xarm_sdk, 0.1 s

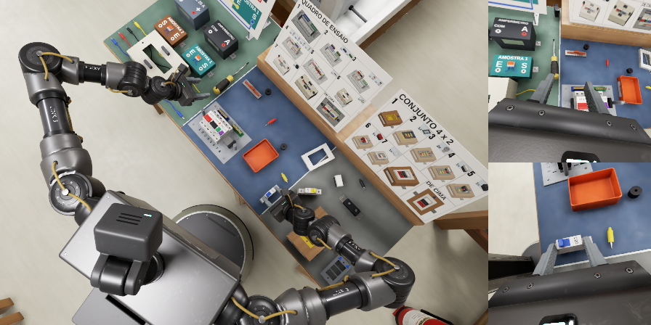R 395 -137 924, 18 64 -75, 97 -26 0, 52. L 564 286 1059, 64 -30 -71, -43 -90 0, 58. Base. Camera 218 -131 2184, 17 12 -98, 55 -83 0
right.set_servo_cartesian([395.2, -137.3, 924.2, 179.7, -41.8, 75.2])
right.set_gripper_position(399)
left.set_servo_cartesian([563.7, 285.6, 1058.8, 179.8, -45.0, -25.1])
left.set_gripper_position(446)
base.move(0.0, 0.0, 0.0)

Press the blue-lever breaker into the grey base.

right.set_gripper_position(249)
left.set_servo_cartesian([563.7, 285.5, 1058.7, 179.8, -45.0, -25.1])
